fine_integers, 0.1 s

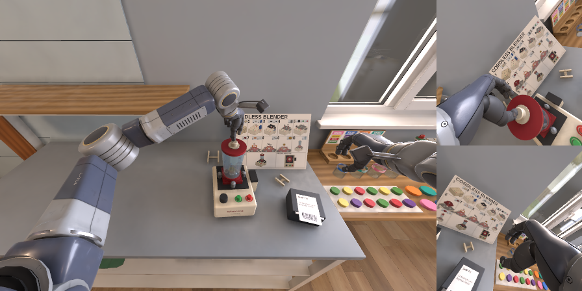R 481 -323 332, 34 -2 -94, 94 -10 34, 38, tips 15 20 124, 24 74 126, 6 74 125, -10 40 66, -22 39 60. L 603 -3 311, 0 -1 -100, -97 26 -1, 31, tips 14 -25 124, 23 -70 126, 7 -70 125, -10 -40 66, -22 -40 59. Base. Head 6 39. Camera 115 8 656, 77 9 -64, 11 -99 0
48078,-32273,33228,21395,19262,3524,3835,1450,2031,12433,2383,7360,12554,635,7372,12530,-1000,4007,6583,-2170,3899,5989,60294,-288,31074,19159,-24889,124,3073,1446,-2461,12381,2347,-7022,12570,666,-7046,12538,-989,-4036,6576,-2150,-3965,5914,0,0,0,1121,6887

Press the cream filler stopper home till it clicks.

48242,-32282,33158,21404,19272,3503,3825,1466,2039,12435,2381,7407,12519,640,7387,12509,-1000,4005,6590,-2148,3902,5998,60408,-75,29394,19189,-24871,35,3270,1543,-2251,12489,2383,-7011,12572,669,-7038,12539,-992,-4050,6517,-2173,-3981,5916,6,-8,-3,1114,6887
